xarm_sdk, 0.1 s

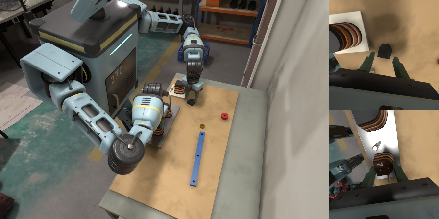R 259 -61 91, 0 -1 -100, 100 -2 0, 48. L 361 206 58, 0 0 -100, 94 -33 0, 52. Base. Camera 546 -603 840, -27 62 -73, 93 37 -4
right.set_servo_cartesian([259.1, -61.2, 90.6, -179.8, 0.3, 89.0])
right.set_gripper_position(373)
left.set_servo_cartesian([360.5, 205.8, 57.6, -180.0, 0.3, 70.7])
left.set_gripper_position(403)
base.move(0.0, 0.0, 0.0)

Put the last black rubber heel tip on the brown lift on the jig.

right.set_servo_cartesian([259.3, -61.2, 90.8, -179.8, 0.3, 89.0])
right.set_gripper_position(305)
left.set_servo_cartesian([361.6, 206.7, 50.6, -180.0, 0.3, 70.8])
base.move(-0.1, 0.0, 0.0)
